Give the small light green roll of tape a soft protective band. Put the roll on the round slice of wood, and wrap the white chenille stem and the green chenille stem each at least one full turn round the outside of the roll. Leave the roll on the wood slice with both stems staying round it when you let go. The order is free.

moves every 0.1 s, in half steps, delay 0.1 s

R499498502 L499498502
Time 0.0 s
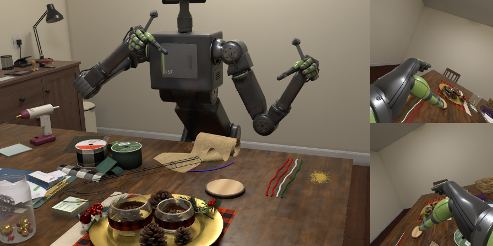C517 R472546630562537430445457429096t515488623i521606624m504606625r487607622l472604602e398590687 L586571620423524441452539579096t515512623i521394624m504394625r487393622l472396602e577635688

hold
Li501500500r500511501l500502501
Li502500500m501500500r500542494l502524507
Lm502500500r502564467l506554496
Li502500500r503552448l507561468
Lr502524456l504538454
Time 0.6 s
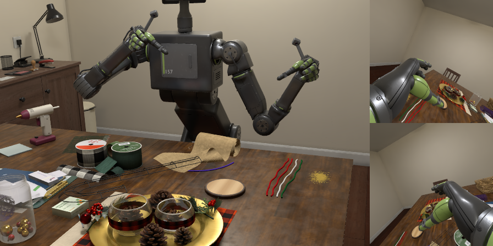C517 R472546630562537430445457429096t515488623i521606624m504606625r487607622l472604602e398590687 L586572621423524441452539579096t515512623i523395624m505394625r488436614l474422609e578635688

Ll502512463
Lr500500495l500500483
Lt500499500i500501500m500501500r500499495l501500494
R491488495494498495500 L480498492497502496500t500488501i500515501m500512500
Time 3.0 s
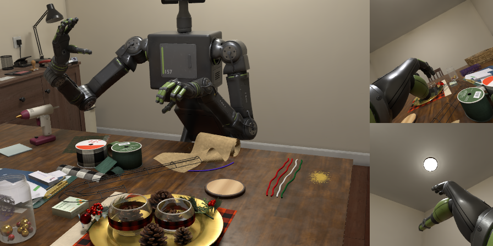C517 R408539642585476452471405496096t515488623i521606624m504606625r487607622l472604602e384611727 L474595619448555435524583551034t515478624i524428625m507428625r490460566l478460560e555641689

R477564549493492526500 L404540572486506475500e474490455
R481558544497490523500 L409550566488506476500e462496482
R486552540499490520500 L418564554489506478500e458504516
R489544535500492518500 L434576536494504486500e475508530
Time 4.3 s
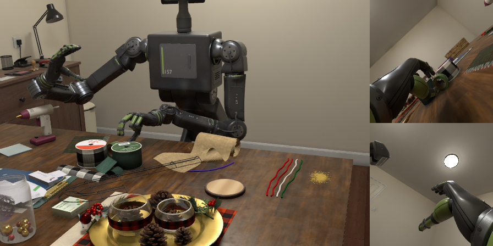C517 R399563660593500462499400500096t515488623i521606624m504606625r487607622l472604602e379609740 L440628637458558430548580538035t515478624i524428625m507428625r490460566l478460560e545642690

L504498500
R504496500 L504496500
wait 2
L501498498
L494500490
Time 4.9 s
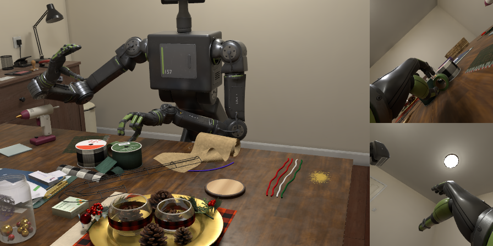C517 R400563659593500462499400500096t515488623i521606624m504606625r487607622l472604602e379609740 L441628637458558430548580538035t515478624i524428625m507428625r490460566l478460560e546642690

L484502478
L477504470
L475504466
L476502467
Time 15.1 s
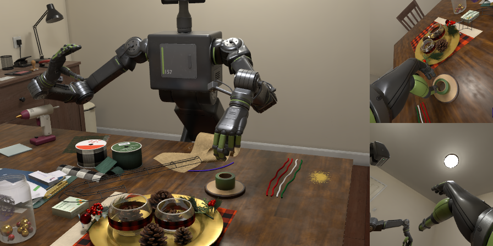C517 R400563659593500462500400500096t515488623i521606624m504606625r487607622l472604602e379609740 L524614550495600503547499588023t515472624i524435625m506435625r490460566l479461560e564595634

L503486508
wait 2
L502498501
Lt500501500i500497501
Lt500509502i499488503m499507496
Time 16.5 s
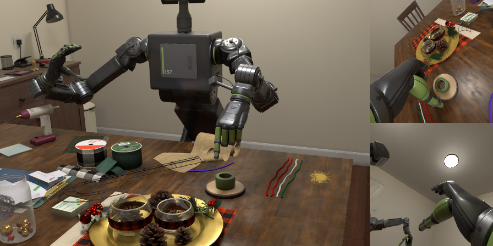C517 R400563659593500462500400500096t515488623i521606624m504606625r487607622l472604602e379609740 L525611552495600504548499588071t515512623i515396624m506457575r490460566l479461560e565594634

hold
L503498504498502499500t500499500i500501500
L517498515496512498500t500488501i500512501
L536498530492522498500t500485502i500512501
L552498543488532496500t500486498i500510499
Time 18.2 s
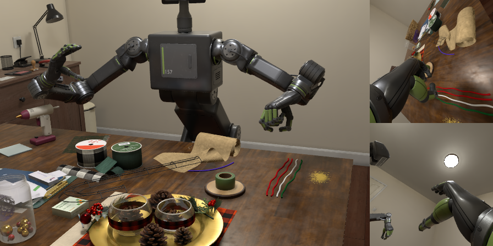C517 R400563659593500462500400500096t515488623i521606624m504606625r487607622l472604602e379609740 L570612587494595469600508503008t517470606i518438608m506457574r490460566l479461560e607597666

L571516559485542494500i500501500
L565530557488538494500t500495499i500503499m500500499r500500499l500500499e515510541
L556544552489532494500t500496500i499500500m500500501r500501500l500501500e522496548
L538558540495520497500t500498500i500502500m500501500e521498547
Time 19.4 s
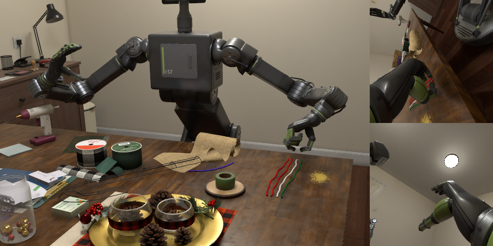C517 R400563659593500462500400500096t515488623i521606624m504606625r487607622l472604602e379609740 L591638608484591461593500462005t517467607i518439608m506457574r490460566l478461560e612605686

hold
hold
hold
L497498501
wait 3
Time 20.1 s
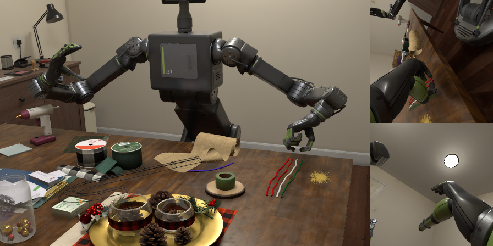C517 R400563659593500462500400500096t515488623i521606624m504606625r487607622l472604602e379609740 L591638608484591461593500462005t517467607i518439608m506457574r490460566l478461560e612605686

L501508494
L502518488
L500520487
L499516493
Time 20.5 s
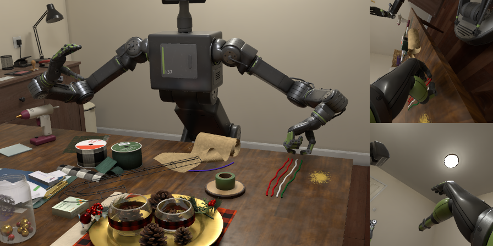C517 R400563659593500462500400500096t515488623i521606624m504606625r487607622l472604602e379609740 L591642606484591461593500462005t517467607i518439608m506457574r490460566l478461560e611606684

L497512496
L498508499
L500506500
hold
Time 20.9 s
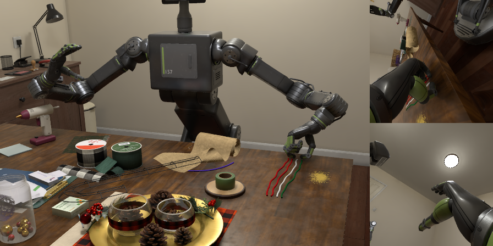C517 R400563659593500462500400500096t515488623i521606624m504606625r487607622l472604602e379609740 L591644605484591461593500462005t517467606i518439608m506457574r490460566l478461560e610606684

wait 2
L498498499
L497494496
L495494488i499499500
L493496483
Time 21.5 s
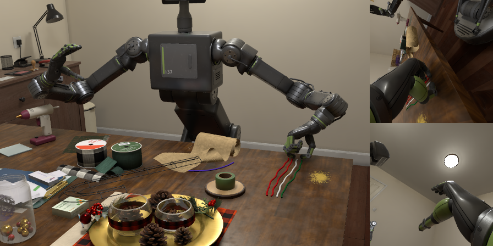C517 R400563659593500462500400500096t515488623i521606624m504606625r487607622l472604602e379609740 L590643605484591461593500462005t517467606i518439608m506457574r490460566l478461560e610606683

L491496482
L492498485
L493500487
L496500491i500501500
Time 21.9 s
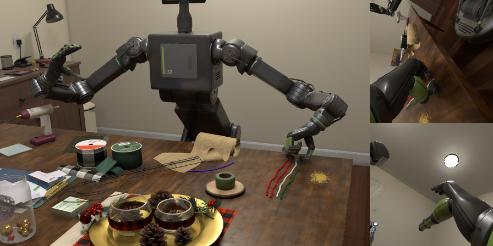C517 R400563659593500462500400500096t515488623i521606624m504606625r487607622l472604602e379609740 L589643601484591461593500462005t517467606i518438608m506456574r490460566l478461560e610605680

L497502496
L498502499
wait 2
Lt500495500i500505500
hold
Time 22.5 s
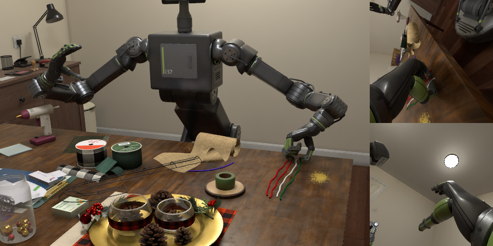C517 R400563659593500462500400500096t515488623i521606624m504606625r487607622l472604602e379609740 L588644600484591461593500462005t517467606i518439608m506456574r490460566l478461560e609605679

hold
Li501505500
Li500505500
Lt500504500
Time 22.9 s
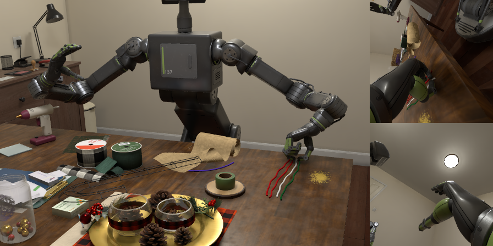C517 R400563659593500462500400500096t515488623i521606624m504606625r487607622l472604602e379609740 L588644600484591461593500462000t517463606i518443608m506457574r490460566l478461560e609605678

Li501505500
Li501505499
hold
Li500504499
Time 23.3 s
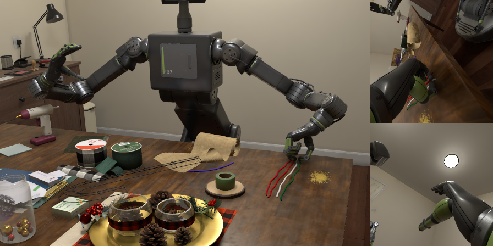C517 R400563659593500462500400500096t515488623i521606624m504606625r487607622l472604602e379609740 L588643600484591461593500462000t517466606i519448608m506457574r490460566l478461560e609605678

Lt501497499i500501499m500500499r500500499l501500499
Lt501495499i501502499m500500497r500500497l501500497
Li501502499m500500497
Lt500496499i500503499m500500497r500500497l501500497
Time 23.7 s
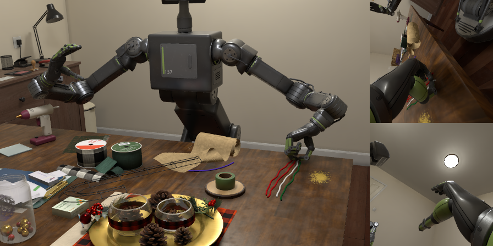C517 R400563659593500462500400500096t515488623i521606624m504606625r487607622l472604602e379609740 L588644600484591461593500462000t518464606i520451606m506457573r490460565l479461559e609605678

Lm500500497r500500497l500500497
Lt500496498i500504498m500500497r500500497
Lm500500497r500500497l500500498
Lm500500497r500499497l500499498
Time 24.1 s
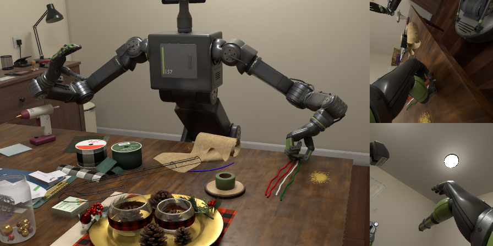C517 R400563659593500462500400500096t515488623i521606624m504606625r487607622l472604602e379609740 L588644600484591461593500462000t517464606i519451607m506456569r490460561l479461555e609605678

Lm500500497
Ri501500500r500489501l500498501
Ri502500500m501500500r500458494l502476507 Lm500499498r500499499l500499499
Ri502500500m502500500r502436467l506446496
Rm502500500r503449447l507439468 Lr500499499
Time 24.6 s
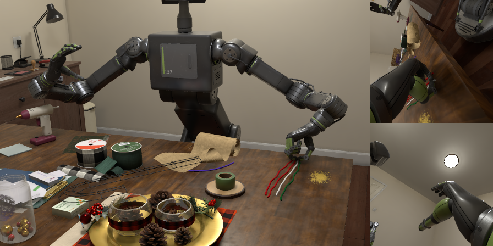C517 R400563659593500462500400500096t515488623i522605624m504606625r487591622l472598605e379609740 L588644600484591461593500462000t517464606i519451607m506456565r490459558l478460553e609605678

Rr502476456l504462454
Rl502488463
Rl500500483
Rt500501500i501499500m500499500r500501495l501500494 Lr499499500
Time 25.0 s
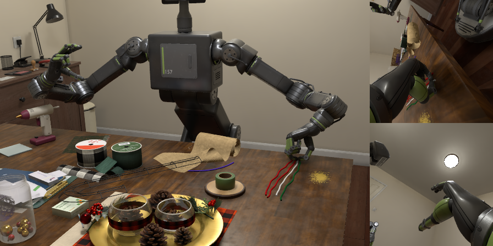C517 R400563659593500462500400500096t515488623i523606624m506606625r490540571l478539565e379609740 L588644600484591461593500462000t517464606i519451607m507455564r490458558l478459552e609605678

R503498499t500512501i501485501m500488500 L499496502
R509498496 L499490502
R513498496t500514501i500487500m500488500r500500499 L500480500
R516500495t500512500i500488500m500488500 L500472500t501495498
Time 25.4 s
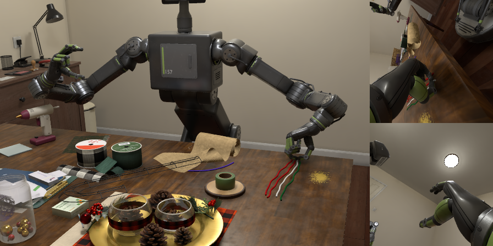C517 R401563659593500462500400500083t515497624i524593626m506597625r490540566l479539559e379609740 L588643600484591461593500462000t517464606i519451607m507455564r490458558l478459552e609605679

R519500494t500513500i500488500m500488500 L500464500
R519498494t500513500i500488500m500488500 L498456499
R522498493t500512500i500488500m500488500 L489454499503498511500
R524498492t500510500i500490500m500488500 L476460503508494527500
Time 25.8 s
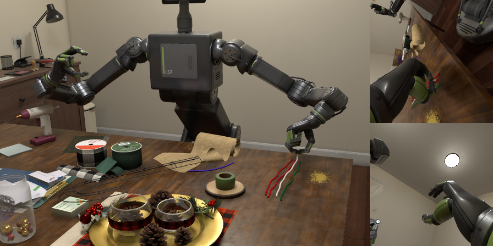C517 R405563657593500463500400500054t515512624i524579625m506583625r490540566l479539559e380610739 L588636599484591461593500462000t517463606i519451607m507455564r490458558l478459552e610602678

R525498491t500509500i500495500m500490500 L463462506515488544500
R525498491t500502500i500497500m500495500 L453458507521486556500e481524493
R527498492t500503500m500497500 L449452507522486561500
R527500492i500498500 L446452508523484564500
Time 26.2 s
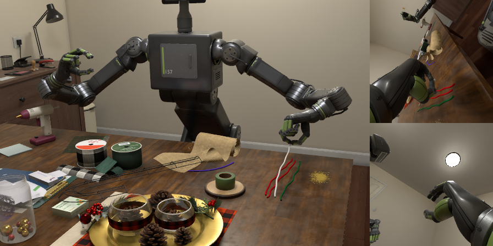C517 R411563655593500463500400500033t515523625i524570625m506570625r490540566l479539559e381611738 L580627601460586468591531471000t517463606i519451607m507455564r490458558l478459552e608605676

R527498492t500508498i499495499m500496498r500500498l500501499 L444454507523484564500
R526498489t500503500i500498500m500498500r500500499l500501500 L443454509523484564500
R526498489t500500501i500501500m501500500r501500500l500500501 L437454512523484564500e453562530
R525498491t500497501m500502501r500500501 L431452516521486563500e446566539
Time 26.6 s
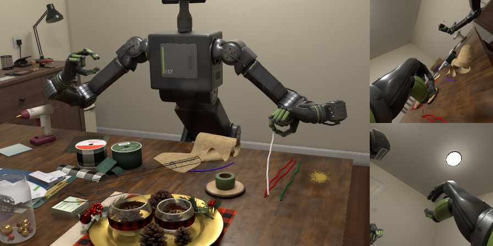C517 R417563652593500463500400500024t515527624i523566625m506567624r490540565l479540559e383613736 L566616602427564475567574491000t517463606i519451607m507455564r490458558l478459552e600617678

R527498492 L423450523517488554500
R527498492 L415450528511492540500
R527498492 L411450532506496528500
R525498491 L410452534500498518500
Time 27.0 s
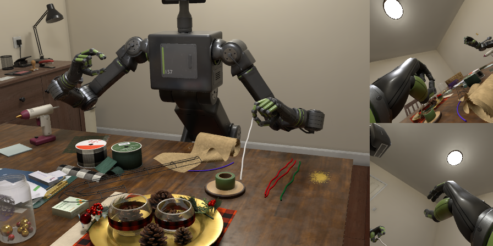C517 R423562650593500463500400500029t515525625i524569625m506569625r490540566l479539560e384614733 L549604607410534474534594507000t517463606i519451607m507455564r490458558l478459552e587630687

R527498492 L409454536498498512500e463524528
R528498490 L411454537497500510500e469518525
R528498490 L410454539497500510500
R528498490 L409454536497500510500
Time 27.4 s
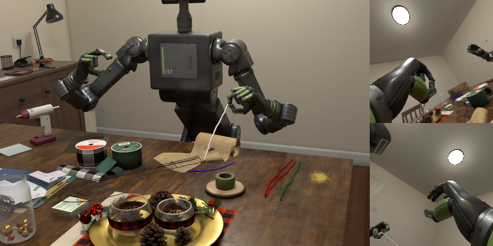C517 R429562648593500463500400500029t515524625i524569625m506569625r490540566l479539560e386615731 L529593614407524473523597507000t517463606i519451607m507455564r490458558l478459552e579636693

R528498490 L409454536497500510500
R527498492 L410454534497500510500
R527498492 L409452536497500510500e468510497
R526498489 L409454536497500510500
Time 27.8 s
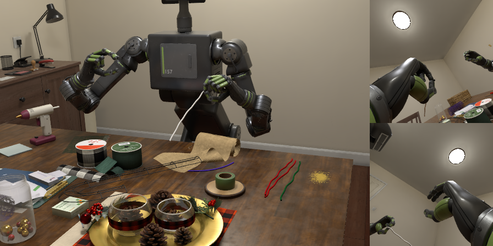C517 R435562645593499462499400500029t515524625i524569625m506569625r490540566l479539560e388616728 L508583622405517473516599505000t517463606i519451607m507455564r490458558l478459552e570639695

R525498491 L409454536497500510500
R526498493 L411454537498500508500
R524498492 L411454537498500508500
R523498491 L412454535495500509500e475498462
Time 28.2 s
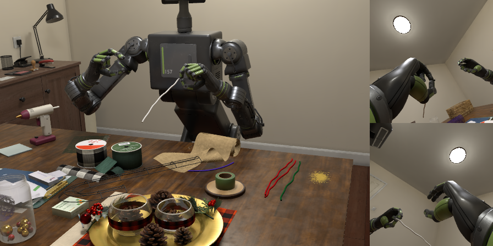C517 R441562643593499462499400500029t515524625i524569625m506569625r490540566l479539560e389617725 L488573630404510473509600503000t517463606i519451607m507455564r490458558l478459552e562641692

R523498491 L416458531496500507500e482492452
R522498493 L425464526499500506500e475492458
R521498495 L438468524499500506500e469494464
R518498496 L450474522497500505500e466496473
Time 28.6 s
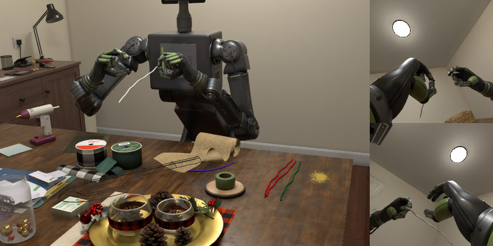C517 R446562641593499462499400500029t515524625i524569625m506569625r490540566l479539560e391618722 L470563637404503473503600501000t517463606i519451607m507455564r490458558l478459552e556640683

R516498495 L468484515e473498486
R515498497 L487492507e488500496
R515498497 L499498502e498500499
R515498497
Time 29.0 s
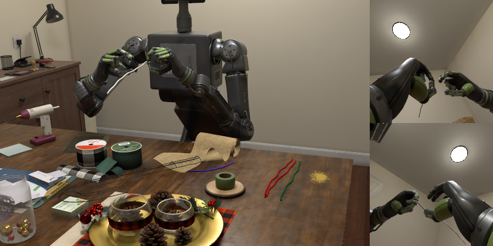C517 R449562640593499462499400500029t515524625i524569625m506569625r490540566l479539560e392618721 L462560640404500473500600499000t517463606i519451607m507455564r490458558l478459552e551639680

R510498498
hold
hold
hold
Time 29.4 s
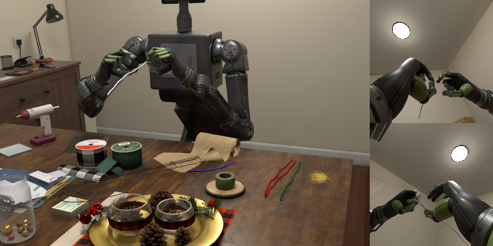C517 R451562639593499462499400500029t515524625i524569625m506569625r490540566l479539560e393618720 L462560640404500473500600500000t517463606i519451607m507455564r490458558l478459552e551639680

hold
L504498502
R499498502 L505500503
hold
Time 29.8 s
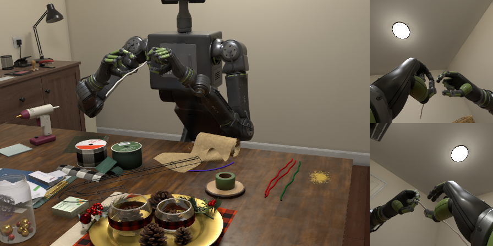C517 R451562639593499462499400500029t515524625i524569625m506569625r490540566l479539560e393618720 L463560640404500473501600500000t517463606i519451607m507455564r490458558l478459552e551639680

hold
hold
hold
hold
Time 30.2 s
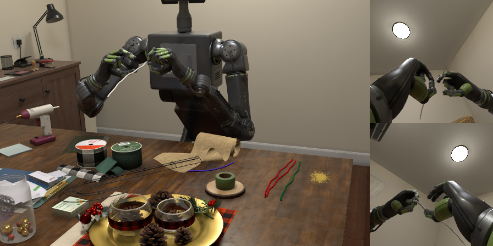C517 R450562639593499462499400500029t515524625i524569625m506569625r490540566l479539560e393618720 L463560640404500473501600500000t517463606i519451607m507455564r490458558l478459552e552639680

hold
hold
hold
hold
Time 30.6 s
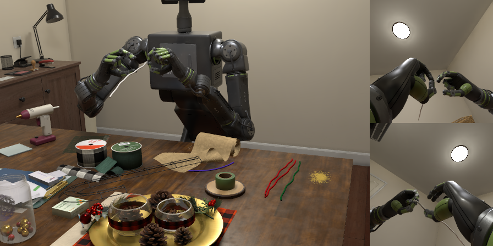C517 R450562639593499462499400500029t515524625i524569625m506569625r490540566l479539560e393618720 L463560640404500473501600500000t517463606i519451607m507455564r490458558l478459552e552639680

hold
hold
hold
R504498502503498499500
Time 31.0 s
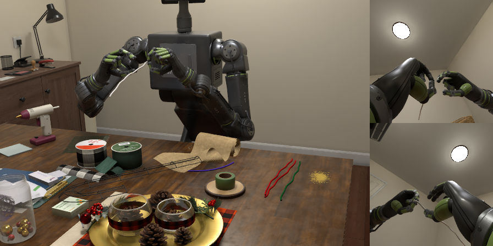C517 R450562639593499462499400500029t515524625i524569625m506569625r490540566l479539560e393618720 L463560640404500473501600500000t517463606i519451607m507455564r490458558l478459552e552639680

R515498497516496495500
R526498489530494491500
R533498488531494489500
R535500489523494491500
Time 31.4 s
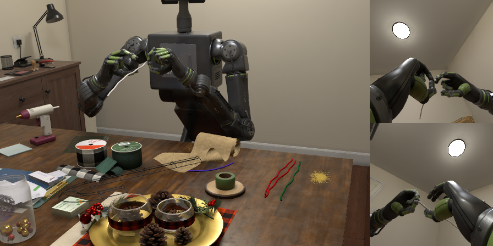C517 R453562638594500465496401488029t515524625i524569625m506569625r490540566l479539560e392618720 L463560640404500473501600500000t517463606i519451607m507455564r490458558l478459552e552639680

R531500492512496495500
R524498492
R515498497
hold
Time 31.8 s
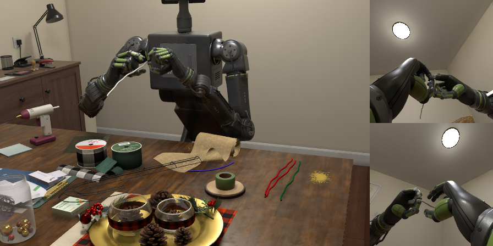C517 R460562635595499468492403477029t515524625i524569625m506569625r490540566l479539560e394618718 L463560640404500473501600500000t517463606i519451607m507455564r490458558l478459552e552639680

hold
hold
hold
hold
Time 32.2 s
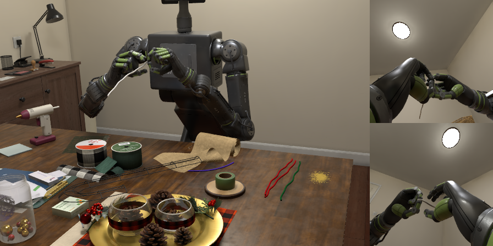C517 R460562635595499468492403477029t515524625i524569625m506569625r490540566l479539560e394618717 L463560640404500473501600500000t517463606i519451607m507455564r490458558l478459552e552639680

hold
hold
hold
hold
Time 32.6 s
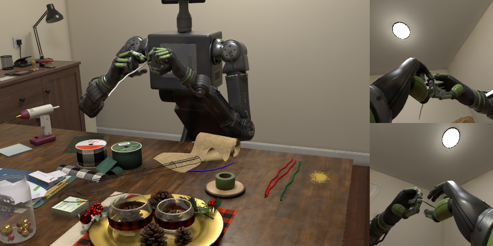C517 R460562635595499468492403478029t515524625i524569625m506569625r490540566l479539560e394618717 L463560640404500473501600500000t517463606i519451607m507455564r490458558l478459552e552639680

Rt500506500i500495500m500495500
hold
Rt500506500i500495500m500495500
Rt500505500i500495500m500495500
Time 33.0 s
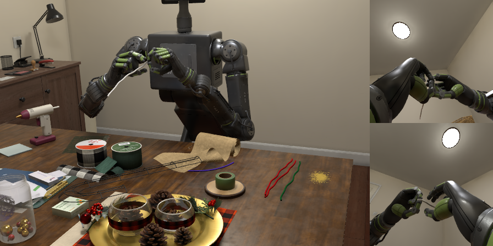C517 R460562635595499468492403478020t515529625i524564625m506565625r490540566l479539560e394618717 L463560640404500473501600500000t517463606i519451607m507455564r490458558l478459552e552639680

Rt500505500i500495500m500495500
Rt500505500i500495500m500495500
Rt500505500i500495500m500495500
Rt500505500i500495500m500495500
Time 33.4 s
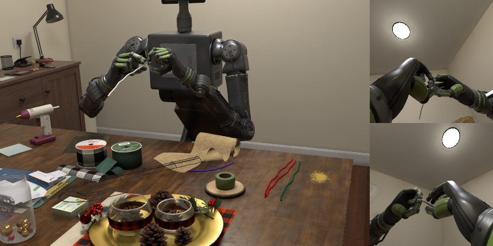C517 R460562635595499468492403478010t515534625i524559625m506560625r490540566l479539560e394618717 L463560640404500473501600500000t517463606i519451607m507455564r490458558l478459552e552639680

Rt500505500i500495500m500495500
Rt500505500i500494500m500495500
Rt500507500i500494500m500494500
Rt500509499i499493499m500494499
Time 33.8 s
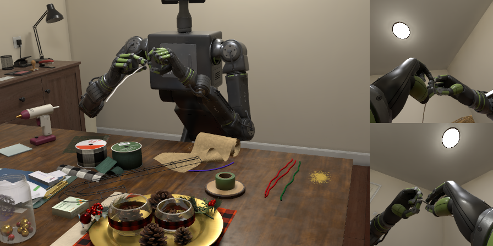C517 R460562635595499468492403478002t515537625i524555626m506555626r490540566l479539560e394618717 L463560640404500473501600500000t517463606i519451607m507455564r490458558l478459552e552639680

Rt499504499i499496499m500493499
Rt500510497i498493498m500495497l500500499
Rt500515495i498492497m499493496r500500497l500500497
Rt500517495i498492497m499494496l501500497
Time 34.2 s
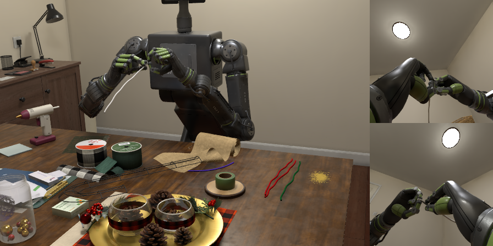C517 R460562635595499468492403477001t515536627i524552626m506552627r490540566l479539560e394618717 L463560640404500473501600500000t517463606i519451608m507455564r490458558l478459552e552639680

Rr500500497
Rr500500497l501501497
hold
Rr500500497
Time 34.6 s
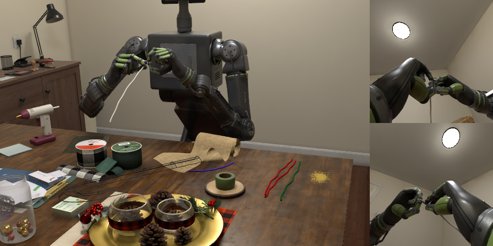C517 R460562635595499468492403477000t516538626i525552626m506552627r490540563l479539557e394618717 L463560640404500473501600500000t517463606i519451608m507455564r490458558l478459552e552639680

Rr500500497l500500498
Rl500500498
Rr500501497l500500498
Rl500501498
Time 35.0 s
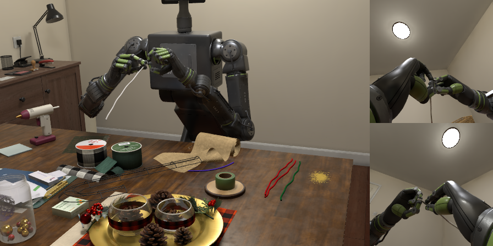C517 R460562635595499468492403477000t516538626i525552626m506552627r490540559l479540554e394618717 L463560640404500473501600500000t517463606i519451608m507455564r490458558l478459552e552639680

hold
Rr500501499
Rl500501499
Rr499501499
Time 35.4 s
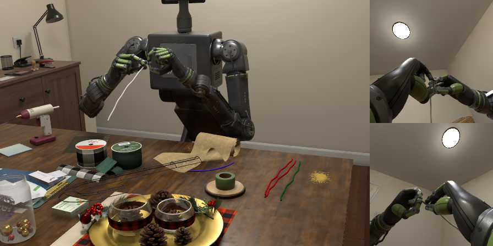C517 R460562635595499468492403477000t516538626i525552626m506552627r490541557l478541552e394618717 L463560640404500473501600500000t517463606i519451608m507455564r490458558l478459552e552639680

Rr499501499
hold
Rr500501499
hold
